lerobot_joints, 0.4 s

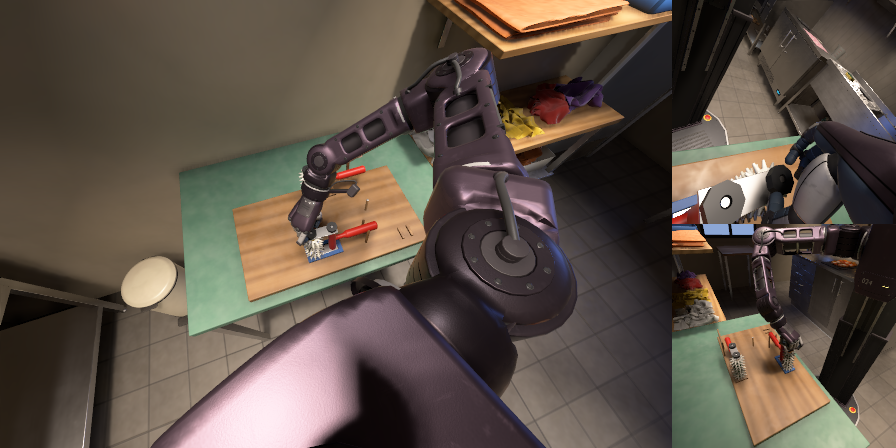R joints 85 58 -123 108 120 -41 -84, 351 -166 154, 1 0 -100, -31 95 0, 20, tips 13 17 91, 14 62 92, 6 37 61, -8 34 54, -18 33 48. Torso joints 806. Base. Head -39 62. Camera 100 -45 709, 37 -30 -88, -64 -77 0
{"j1.pos": 84.9, "j2.pos": 58.3, "j3.pos": -123.1, "j4.pos": 108.3, "j5.pos": 119.6, "j6.pos": -40.8, "j7.pos": -84.2, "grip.pos": 25, "thumb_x.pos": 13.2, "thumb_y.pos": 16.6, "thumb_z.pos": 90.8, "index_x.pos": 14.2, "index_y.pos": 61.7, "index_z.pos": 91.7, "middle_x.pos": 5.5, "middle_y.pos": 36.6, "middle_z.pos": 61.0, "ring_x.pos": -8.1, "ring_y.pos": 33.5, "ring_z.pos": 53.9, "little_x.pos": -18.2, "little_y.pos": 33.5, "little_z.pos": 47.6, "t1.pos": 806.3, "forward.pos": 0.0, "left.pos": 0.0, "turn_left.pos": 0.0, "pan.pos": -39.4, "tilt.pos": 61.6}

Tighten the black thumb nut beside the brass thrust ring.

{"j1.pos": 84.1, "j2.pos": 44.8, "j3.pos": -119.5, "j4.pos": 99.0, "j5.pos": 118.8, "j6.pos": -68.9, "j7.pos": -116.1, "grip.pos": 24, "thumb_x.pos": 13.3, "thumb_y.pos": 16.1, "thumb_z.pos": 91.2, "index_x.pos": 14.1, "index_y.pos": 61.9, "index_z.pos": 91.7, "middle_x.pos": 5.5, "middle_y.pos": 36.7, "middle_z.pos": 61.2, "ring_x.pos": -8.1, "ring_y.pos": 33.5, "ring_z.pos": 55.1, "little_x.pos": -18.2, "little_y.pos": 33.5, "little_z.pos": 48.6, "t1.pos": 807.7, "forward.pos": 0.0, "left.pos": 0.1, "turn_left.pos": 0.0, "pan.pos": -39.4, "tilt.pos": 61.6}
